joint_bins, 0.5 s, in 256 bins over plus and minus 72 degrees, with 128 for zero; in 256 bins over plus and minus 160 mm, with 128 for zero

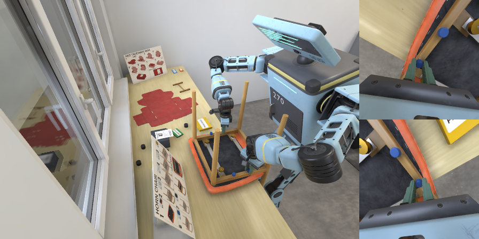R joints 102 40 -114 122 70 -70 106, 353 -165 84, 0 -1 -100, -33 -94 1, 17. L joints 110 36 -126 123 72 -61 112, 348 165 82, 0 0 -100, 36 -93 0, 17. Torso joints 473. Base. Camera 792 711 945, -14 -77 -62, -97 22 -6

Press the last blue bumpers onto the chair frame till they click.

129 128 127 128 128 129 128 0 128 128 128 128 129 128 128 0 130 128 128 128
